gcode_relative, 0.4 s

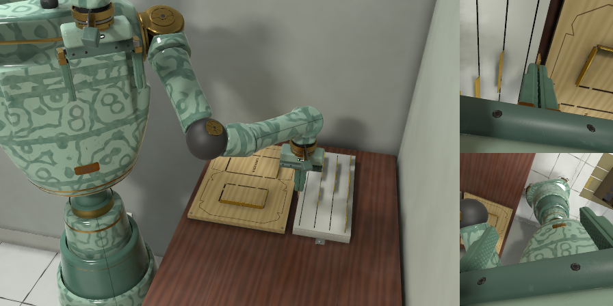R 344 56 514, 0 0 -100, 0 -100 0, 110. L 270 532 70, 1 1 -100, -58 -82 -1, 1. Base. Camera 1180 -37 961, -75 30 -59, 37 93 0

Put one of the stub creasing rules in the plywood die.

T2 G91 G1 X-97.1 Y-18.6 Z0.0 A0.0 B0.0 C0.0 S0.0
